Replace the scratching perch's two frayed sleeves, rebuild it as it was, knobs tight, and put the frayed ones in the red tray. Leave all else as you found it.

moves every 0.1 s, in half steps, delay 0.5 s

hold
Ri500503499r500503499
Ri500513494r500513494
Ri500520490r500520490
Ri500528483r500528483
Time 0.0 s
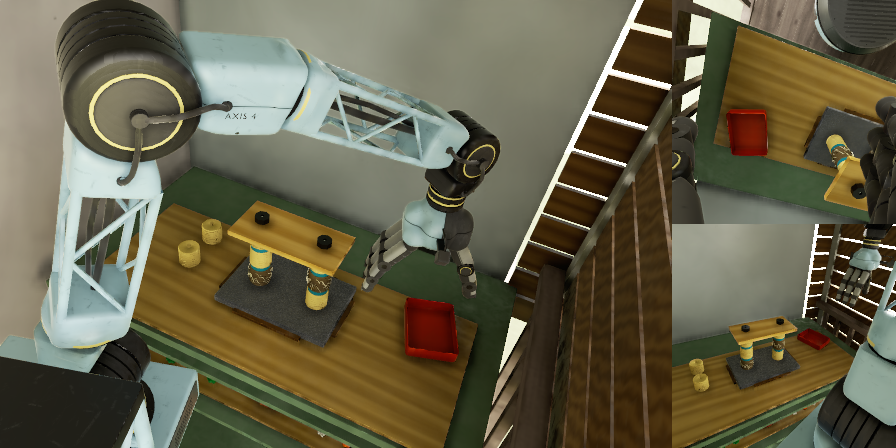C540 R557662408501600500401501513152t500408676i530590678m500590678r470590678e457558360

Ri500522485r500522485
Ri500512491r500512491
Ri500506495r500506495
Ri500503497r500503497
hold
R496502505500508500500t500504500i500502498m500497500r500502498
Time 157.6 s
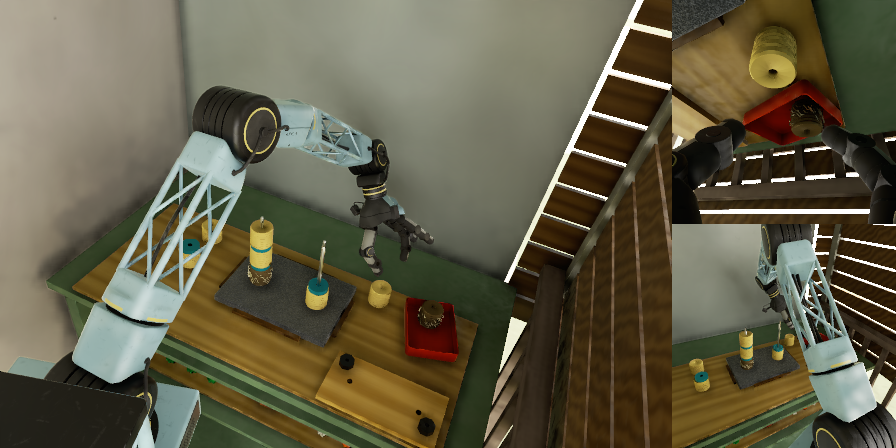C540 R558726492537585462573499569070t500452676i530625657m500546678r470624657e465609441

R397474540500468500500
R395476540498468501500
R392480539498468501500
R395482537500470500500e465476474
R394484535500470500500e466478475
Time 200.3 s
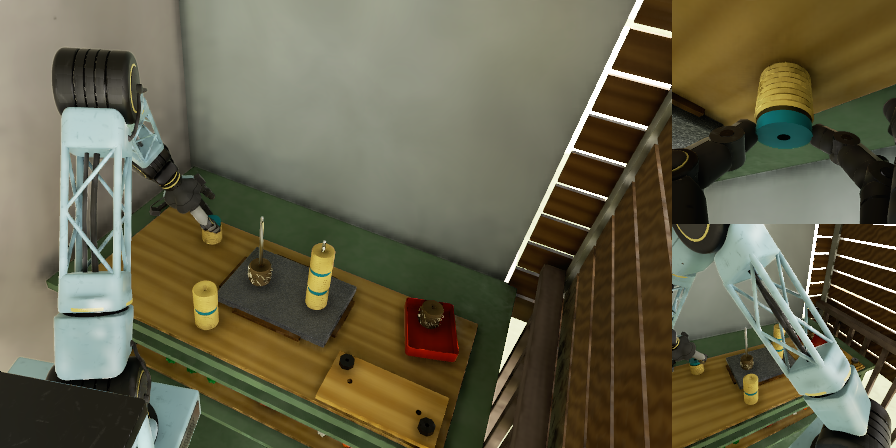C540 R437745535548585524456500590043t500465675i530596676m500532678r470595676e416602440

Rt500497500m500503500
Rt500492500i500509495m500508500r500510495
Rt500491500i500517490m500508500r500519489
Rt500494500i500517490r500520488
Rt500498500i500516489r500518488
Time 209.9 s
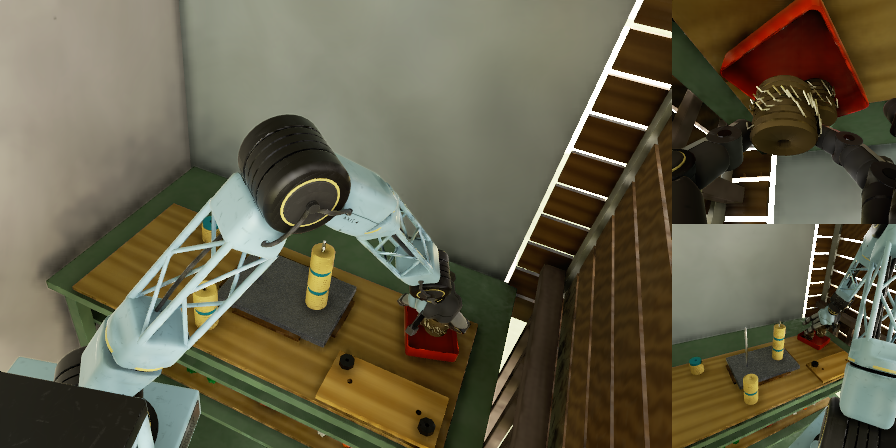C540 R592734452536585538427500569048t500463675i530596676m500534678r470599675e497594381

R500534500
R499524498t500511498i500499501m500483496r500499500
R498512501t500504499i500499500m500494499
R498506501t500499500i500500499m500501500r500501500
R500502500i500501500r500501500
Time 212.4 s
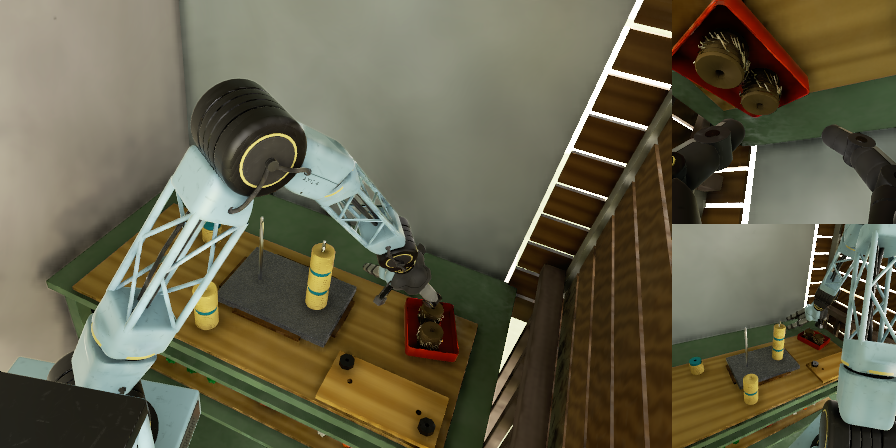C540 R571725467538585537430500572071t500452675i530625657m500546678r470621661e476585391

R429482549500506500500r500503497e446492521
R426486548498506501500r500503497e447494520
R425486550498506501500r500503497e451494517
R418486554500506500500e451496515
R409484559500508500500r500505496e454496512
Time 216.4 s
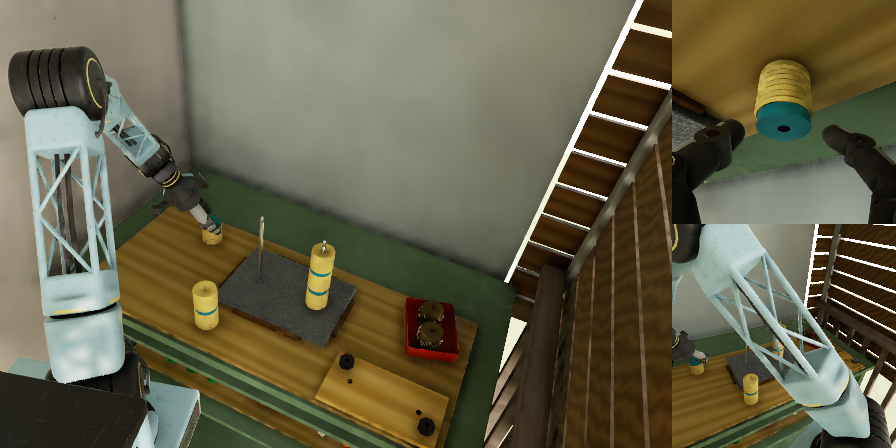C540 R437747535547585523456500590071t500452675i530624657m500546678r470624657e401605440

Rt500502500m500498500
Rt500505500m500495500
Rt500509500m500492500
Rt500511500m500489500
Rt500512500m500488500
Rt500511500m500489500
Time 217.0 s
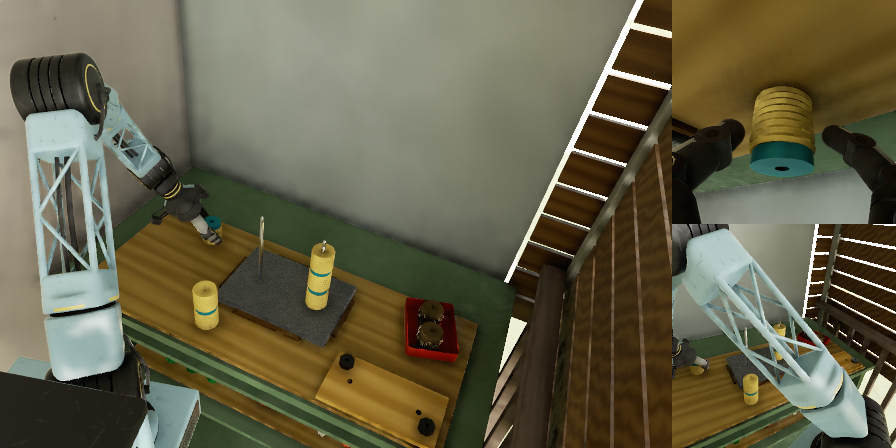C540 R437753535547585524456500590071t500452675i530624657m500546678r470624657e399607443

Rt500502500m500495499r500499501
Rt500506498i500496503m500486496r500494505
R500502500t500512497i500492507m500478493r500493506
Rt500513496i500492506r500492506
R502498499t500516496i500492506m500477494r500492506
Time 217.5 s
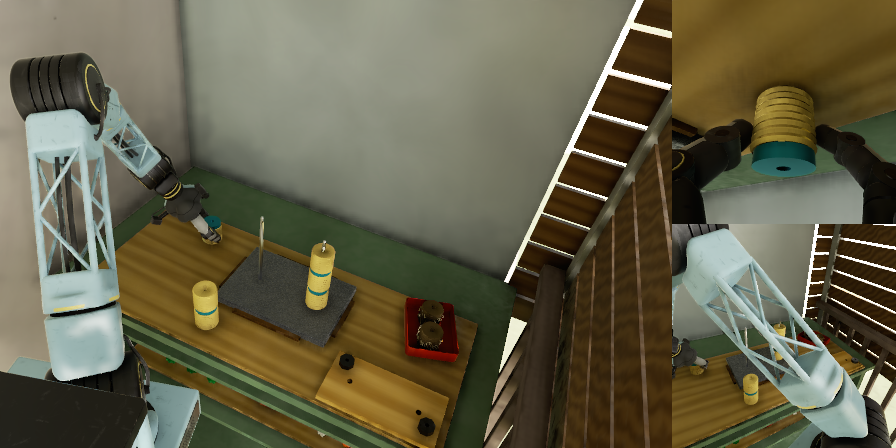C540 R437753535547585524456500590051t500462676i530624657m500537679r470624657e399607442

R502488499i500492506r500492506
R503474498i500492505r500492505
R510452487500502500500i500492505r500492505
R520432477500504500500i500492505r500492505
R533414465500508500500i500492505r500492505
R541406459500510500500i500492504r500492505
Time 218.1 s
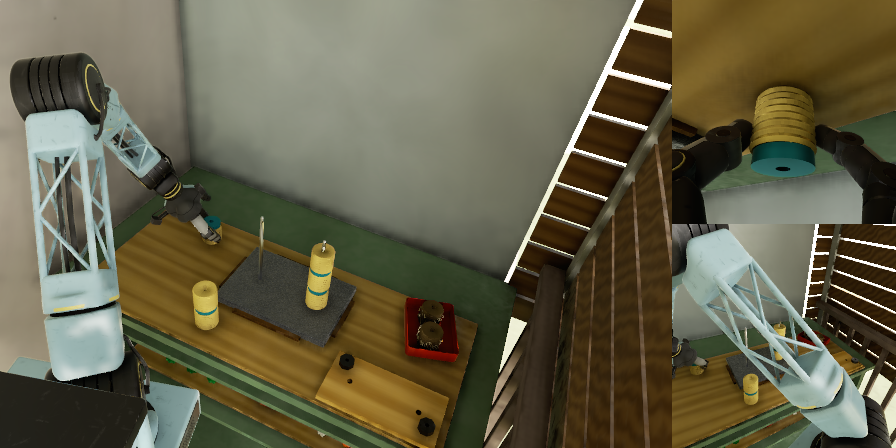C540 R437753535547585523456500590050t500462676i530614665m500535678r470614665e399607442

R545404453500512500500i500495502r500492504
R547404452500514500500
R550406450497514500500i500496502
R551406448497514500500
R553408447499514498500
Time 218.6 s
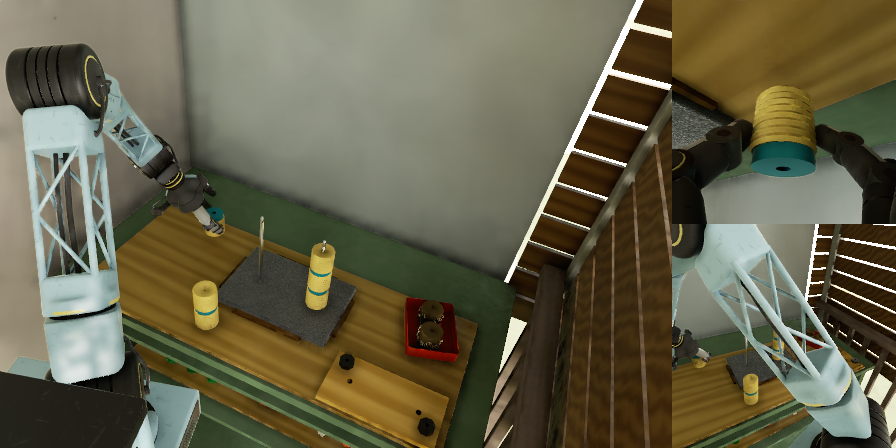C540 R442737530548585522459500591050t500462676i530602673m500535678r470602673e406595430

R552410446500514500500
R553412444500514500500
R556414445499514498500
R556418442499514498500
R556424442497512500500
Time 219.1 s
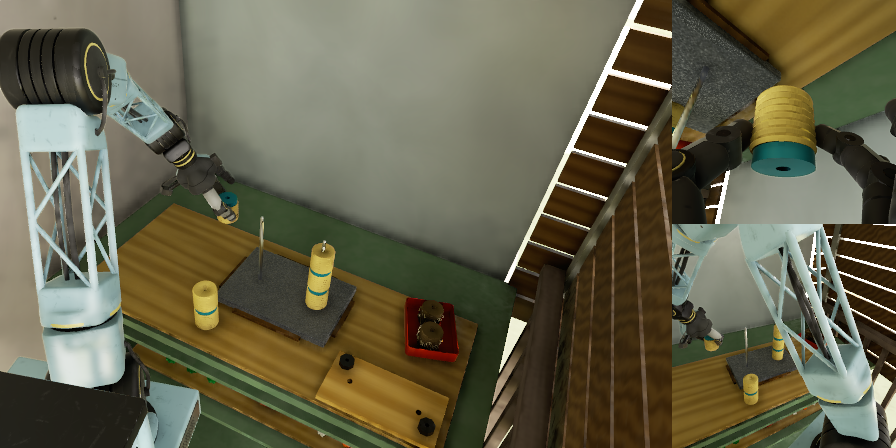C540 R454713517550585517469500595050t500462676i530595676m500535678r470596676e415583412

R554442446497510500500
R548464454
R531494469499504498500
R519516478
R510530490
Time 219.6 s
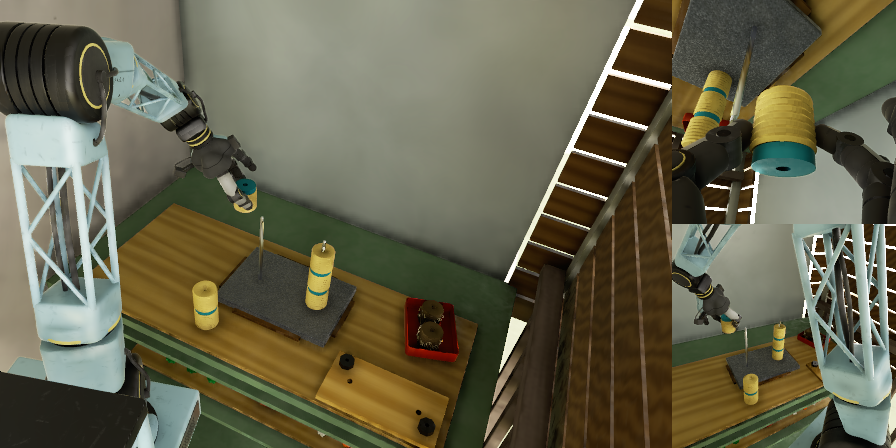C540 R468692502552585511480499598050t500462676i530595677m500535678r470596676e422575392

R505530496
R502518499
hold
hold
hold
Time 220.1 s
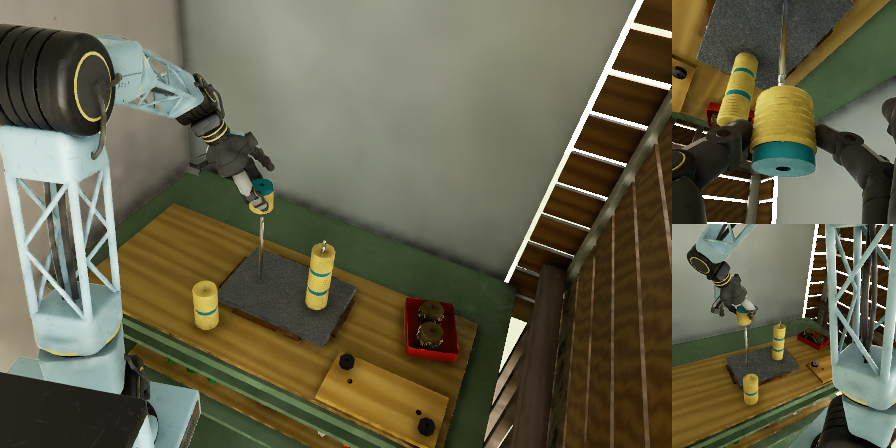C540 R477688493552585509484500599050t500462676i530595677m500535678r470596676e425574387

R500502500
R501506502
R501510502
R500510500
R500510497
R502510499
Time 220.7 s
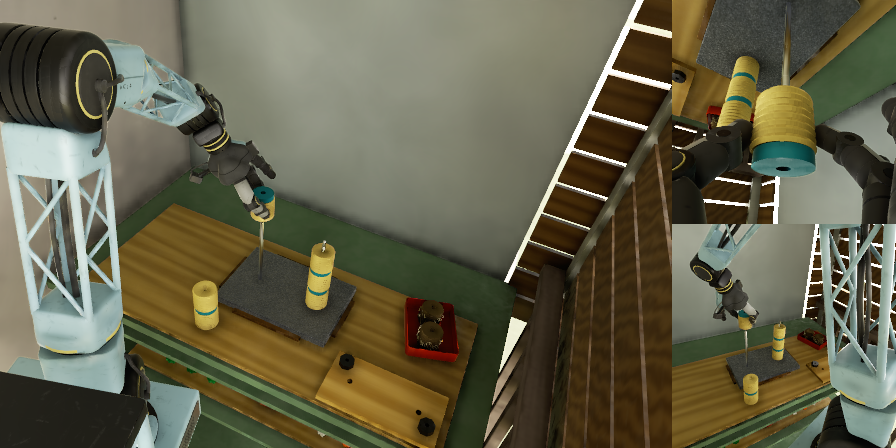C540 R477691493552585508484500599050t500462676i530595677m500535678r470596676e425574388

R500510500
R500510500
R500510500
R500512500
R500512500
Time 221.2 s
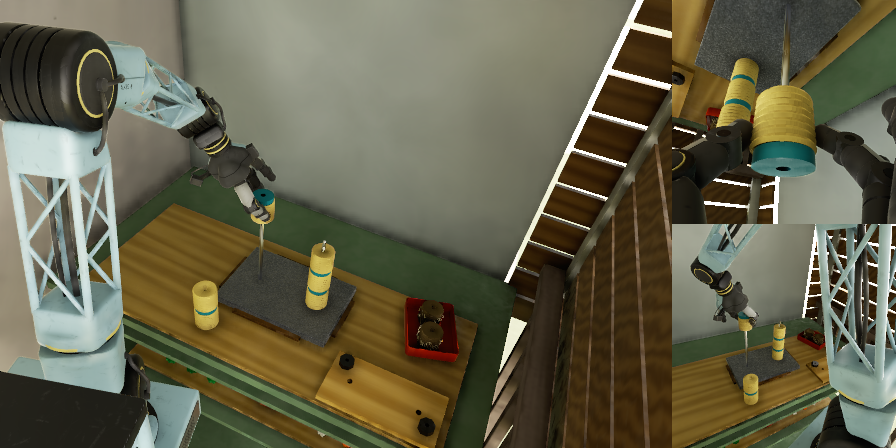C540 R478693493552585508484500599050t500462676i530595677m500535678r470596676e424575390

R500510500
R500506500
hold
hold
hold
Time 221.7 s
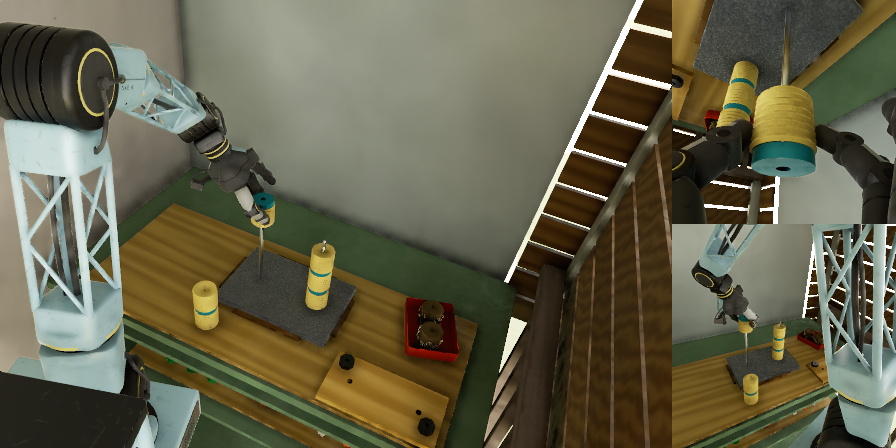C540 R478696493552585508484500599050t500462676i530595677m500535678r470596676e424575392

R500514500
R500530500
R502544499
R500550497
R499552498
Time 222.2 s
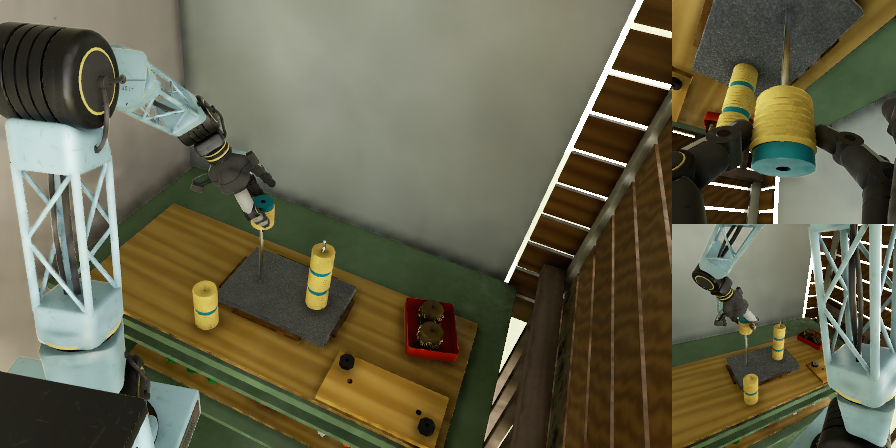C540 R478698493552585508484500599050t500462676i530595677m500535678r470596676e424575392

R500554500
R500558500
R500562500
R500574500
R500584500
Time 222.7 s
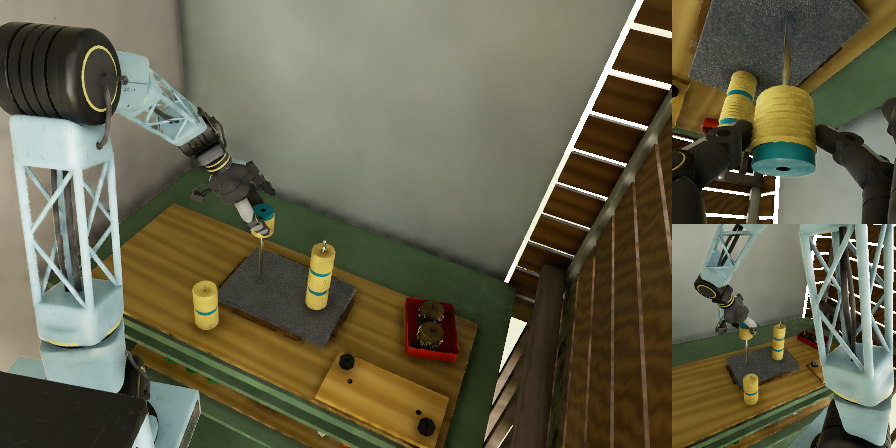C540 R478707493552585508484500599050t500462676i530595677m500535678r470596676e422577399

R500590500
R500590500
R500582500
R500570500
R500548500503500500500
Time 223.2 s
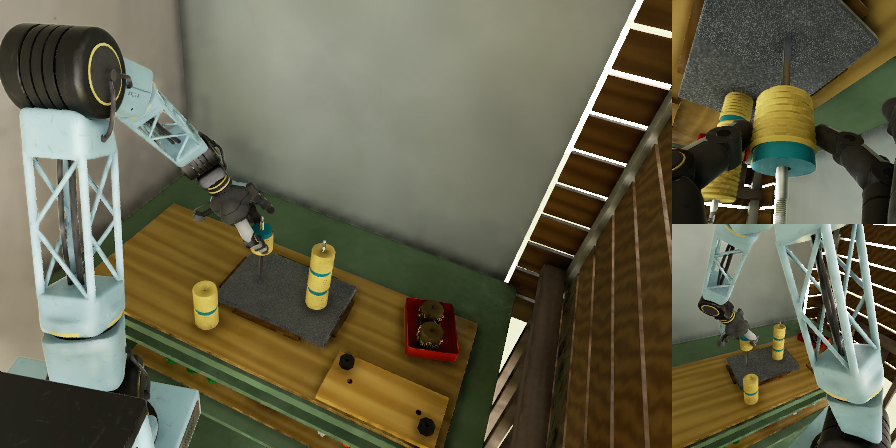C540 R478724493552585508484501599050t500462676i530595677m500535678r470596676e419583412

R502532499t500512498m500483496r500499500
R500516500t500504499m500494499
Rt500499500m500501500r500501500
R500502500r500501500
Rt500499500
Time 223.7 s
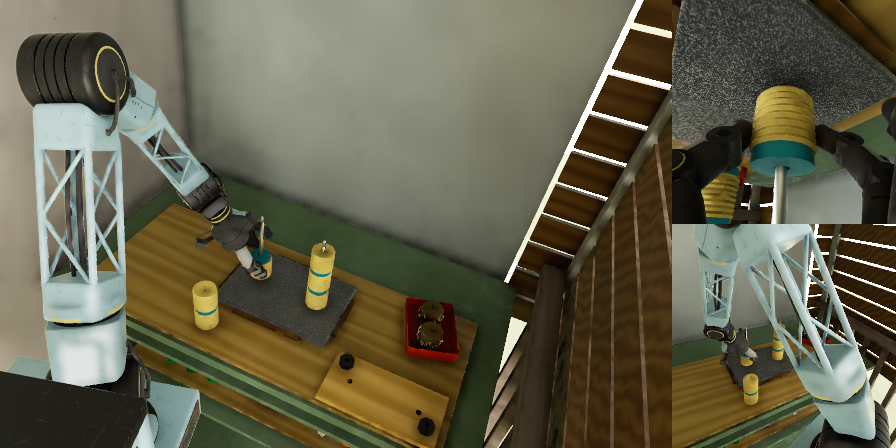C540 R478744493552585508484501599050t500462676i530595677m500535678r470596676e414592427

R500504500t500499500m500501500
Rt500497500m500503500
R500498500t500493500i500510495m500508500r500509495
R499490498t500490500i500517491m500510500r500517490
R492480496t500493500i500522486r500520488
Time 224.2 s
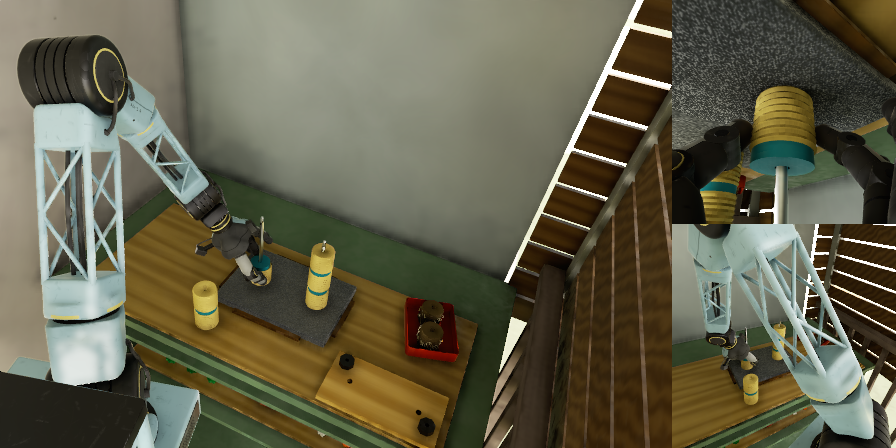C540 R478748493552585509484499599053t500460676i530595677m500537678r470596676e413593429

R481468492500502500500t500499500i500519487m500501500r500516489
R463452481500504500500t500499500m500500501r500512491
R450438468498506501500i500508493m500499500r500508493
R438432452498506501500r500506495
R432434441499508498500
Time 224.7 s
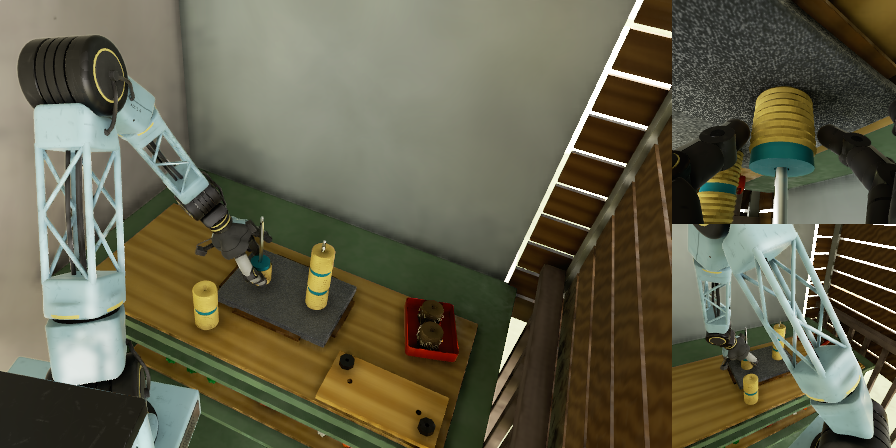C540 R477747493552585509484499599069t500453676i530607671m500545678r470607670e413592427

R431438429499510498500i500502498
R430444425497510500500m500501500
R432454421498510501500
R433464418498508501500
R440480425497508500500
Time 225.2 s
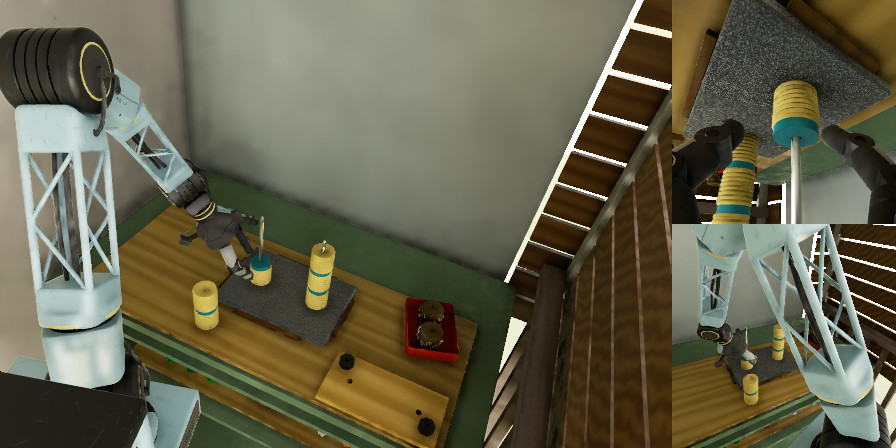C540 R466733485552585507488499599071t500452676i530623658m500546678r470624658e413582409

R452494436497506500500
R469510459
R483518475
R494516489
hold
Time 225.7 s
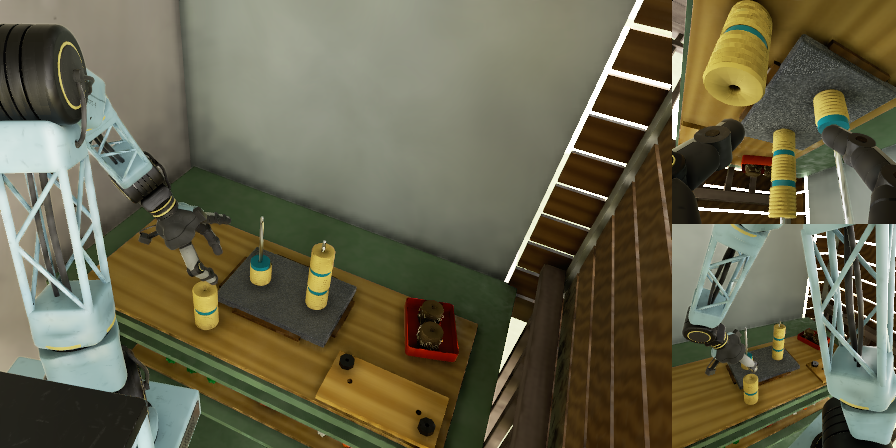C540 R448721466553585504495499600071t500451676i530624657m500546678r470625657e417574386

hold
hold
R507512502
R514528502
R520548503
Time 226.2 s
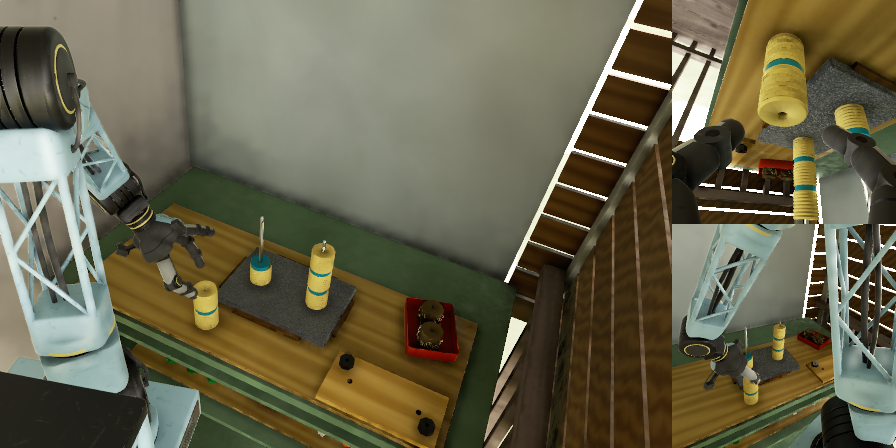C540 R443723458553585502497500600071t500451676i530624657m500546678r470625657e416574385

R521562501
R517572499
R512576499
R506576501
R501574502
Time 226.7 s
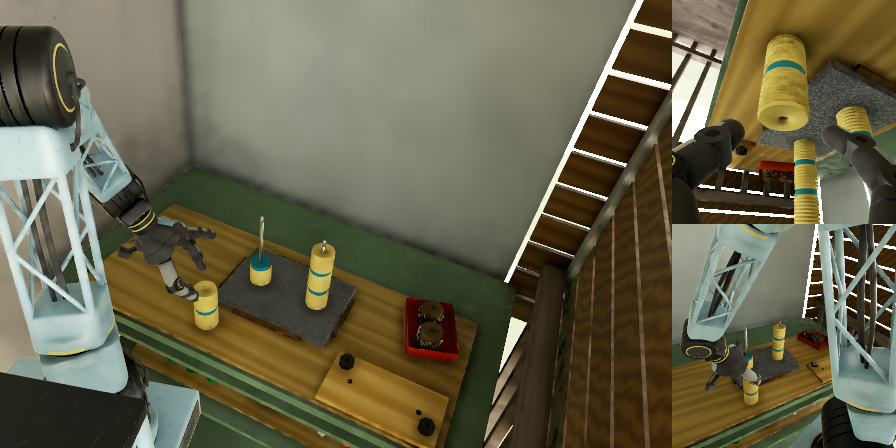C540 R444727458553585502497500600071t500451676i530624657m500546678r470625657e414575390

R500560500
R500542500
R500520500
hold
hold
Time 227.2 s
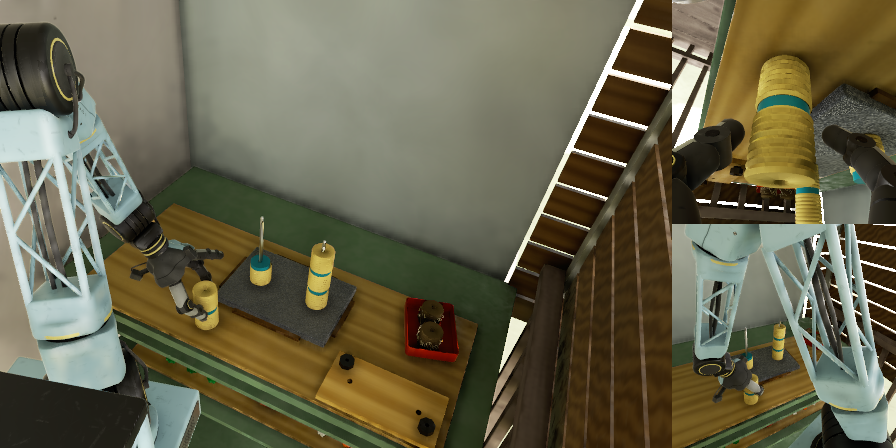C540 R448746458553585501497500600071t500451676i530624657m500546678r470625657e404584409

Rt500502500m500498500
Rt500505500m500495500
Rt500509500m500491500
Rt500511500m500489500
Rt500512500m500488500
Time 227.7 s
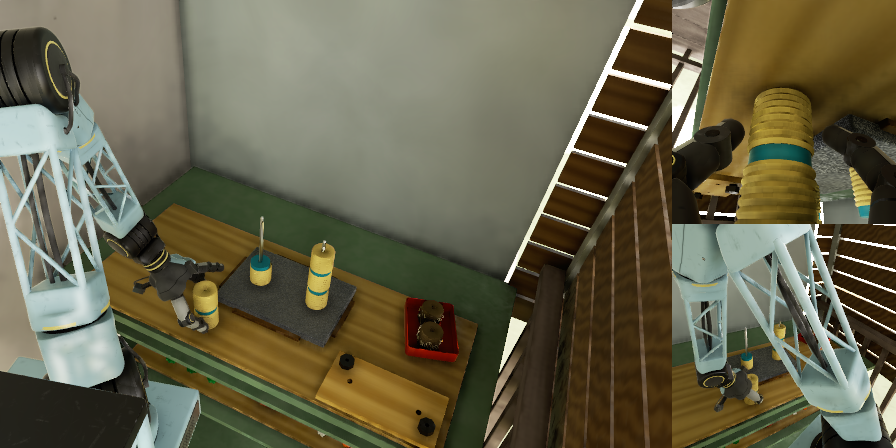C540 R447753458553585501497500600071t500451676i530624657m500546678r470625657e400587415

Rt500500501m500498500
Rt500504499i500497503m500491498r500497503
Rt500511497i500494505m500480494r500493506
R502498499t500517495i500493506m500473491r500493506
R502490499i500492506m500475492r500492506
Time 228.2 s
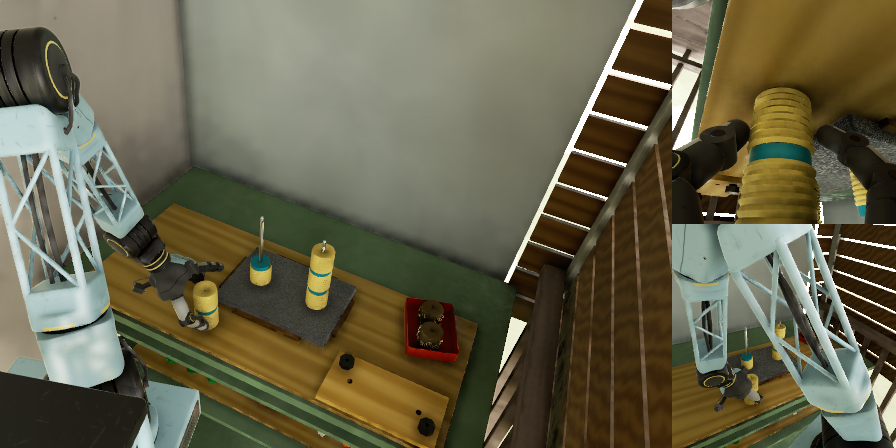C540 R447753458553585502497500600055t500459676i530624657m500537678r470625657e400587415

R500476500t500518496i500492506m500472492r500492506
R501456502t500518496i500492506r500492506
R502434503i500492505r500492505
R508414507500498500500i500492505r500492505
R511402512500496500500i500492505r500492505
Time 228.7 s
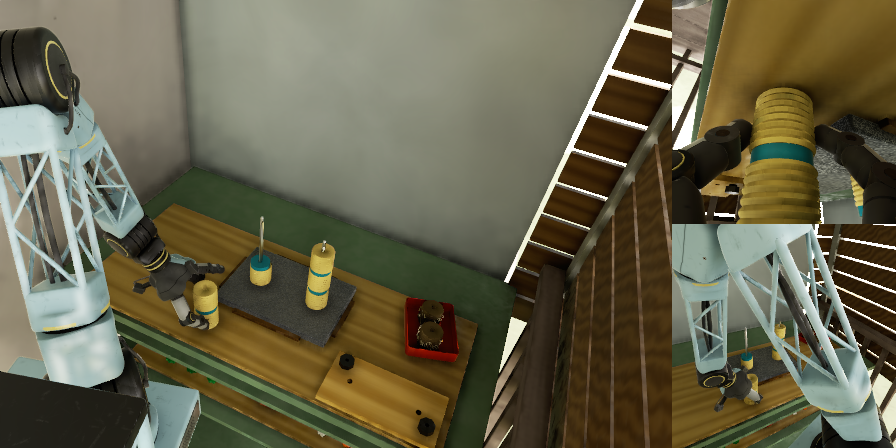C540 R448753458553585502497500600051t500461676i530619662m500536678r470619662e400587414

R516396518500496500500i500492505r500492505
R520396523499496498500i500492504
R526400531499496498500i500493503
R531404537499494498500
R535406543500494500500i500496502
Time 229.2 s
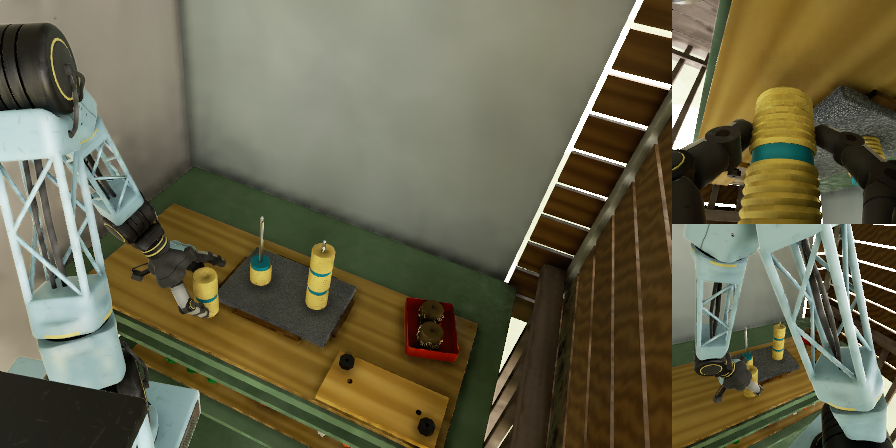C540 R449738459553585502496500600051t500461675i530607670m500536678r470606671e412578397

R539410548502494499500
R546416553502496499500
R550424560499496498500
R554432564499494498500
R556440568502494499500
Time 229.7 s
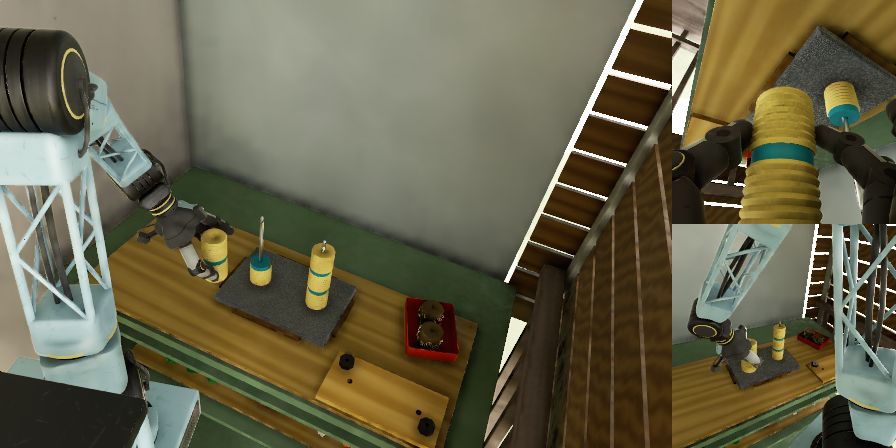C540 R455712466552585505491500600051t500461675i530596675m500536678r470600675e422572379

R554454564502496499500
R552470558502496499500
R538492547
R526506531
R511518514
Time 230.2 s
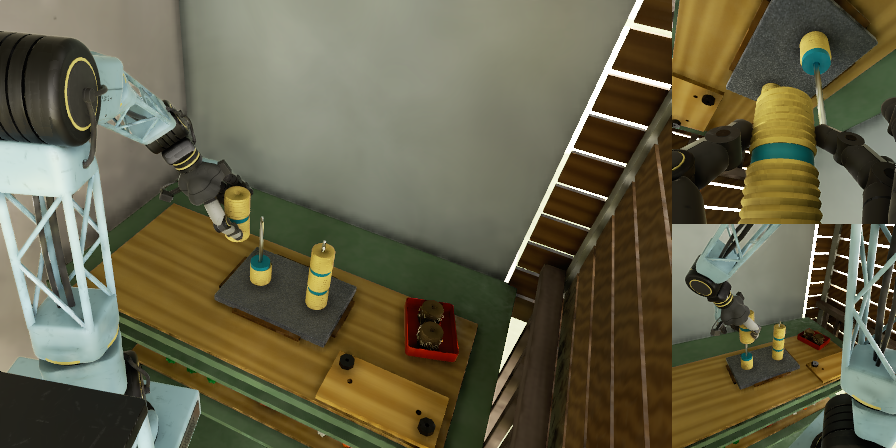C540 R467692481552585507486500599051t500461675i530594677m500536678r470600675e425572379

R504524505
R500516497
R499506498
hold
hold
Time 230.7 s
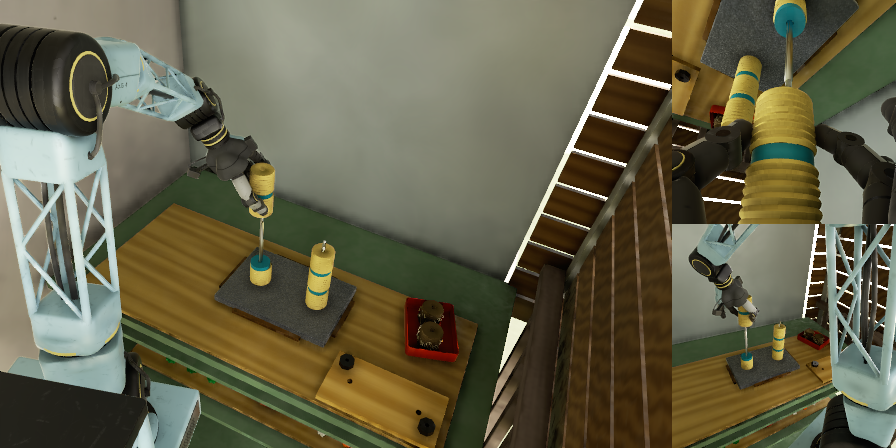C540 R477688493552585508484500599051t500461675i530594677m500536678r470600675e424574387

hold
hold
R502502499
R502506499
R500508500
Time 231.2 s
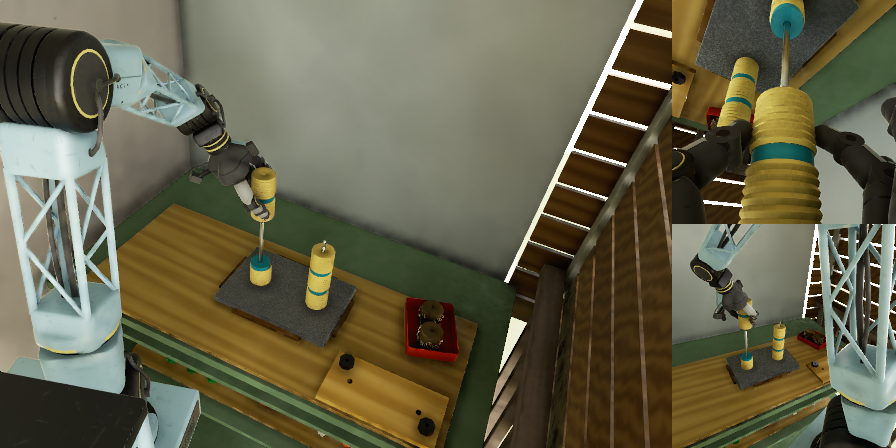C540 R477691493552585509484500599051t500461675i530594677m500536678r470600675e423574388

R500510500
R500510500
R500510500
R500510500
R500510500
R500510500
R500510500
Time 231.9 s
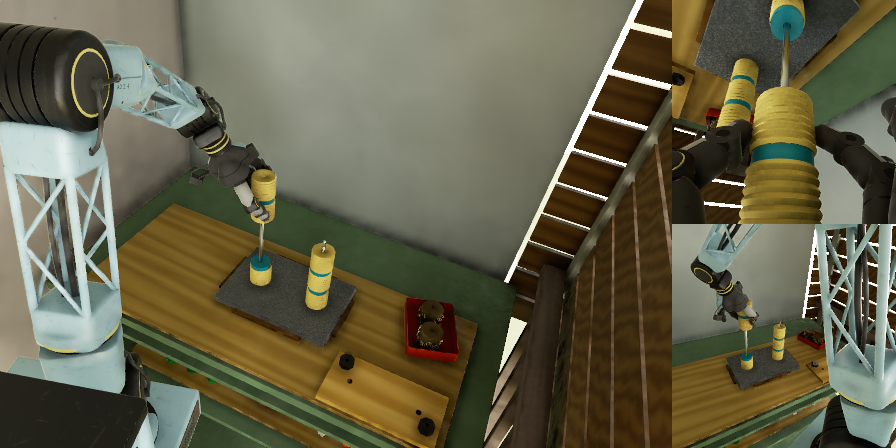C540 R477693493552585509484500599051t500461675i530594677m500536678r470600675e423574390

R500510500
R500510500
R500508500
hold
hold
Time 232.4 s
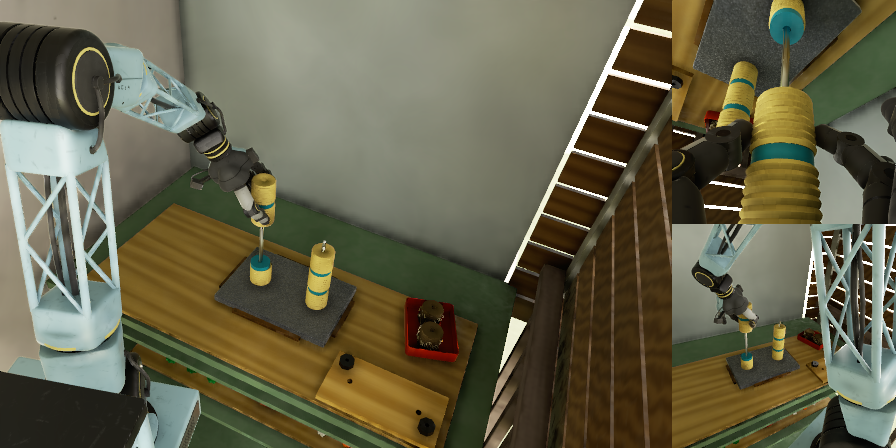C540 R478696493552585509484500599051t500461675i530594677m500536678r470600675e423575391

hold
R499510498
R499524498
R500538500
R500542500
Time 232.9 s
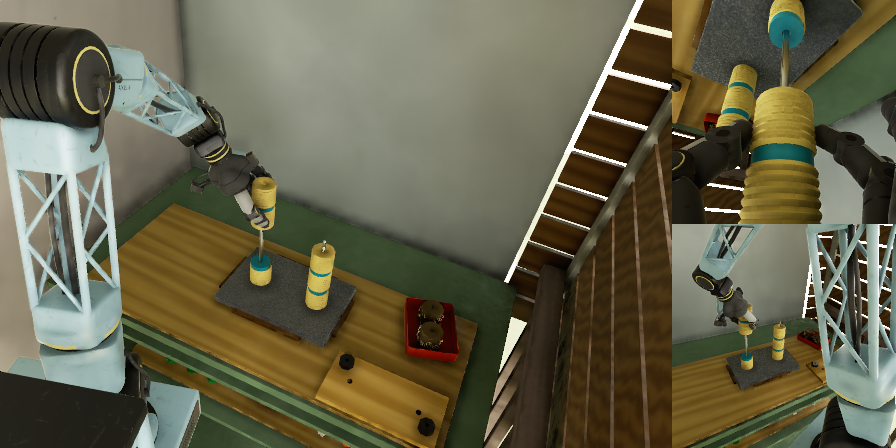C540 R478698493552585509484500599051t500461675i530594677m500536678r470600675e422575392

R500544500
R500546500
R500548500
R500548500
R499556498
R500566497
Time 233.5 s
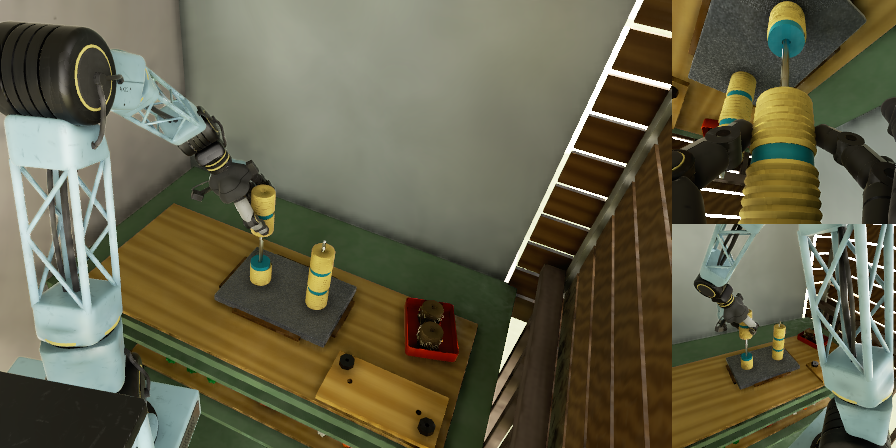C540 R477706493552585508484500599051t500461675i530594677m500536678r470600675e421577398

R500564500
R500552500
R500536500
R502526499t500513497m500479494
R500514500500500500500t500504499m500493499
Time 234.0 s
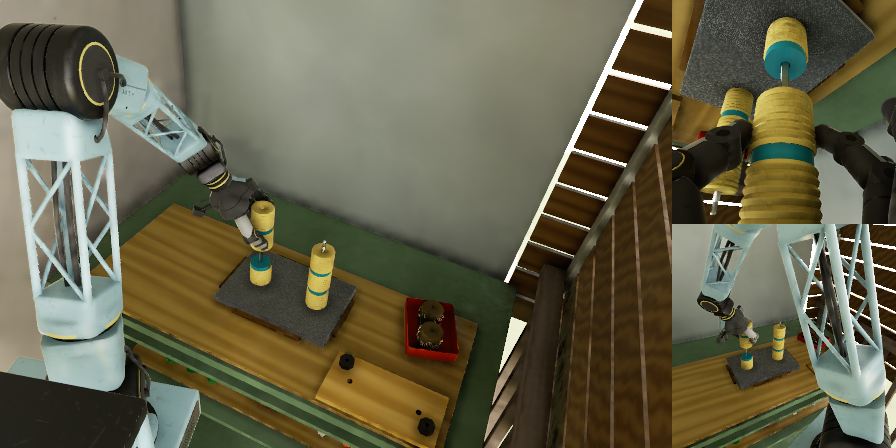C540 R477720493552585509484500599051t500461675i530594677m500536678r470600675e418581408

Rt500499500m500500501
R500502500m500501500
hold
R502504499t500499500m500501499
Rt500497500m500502500
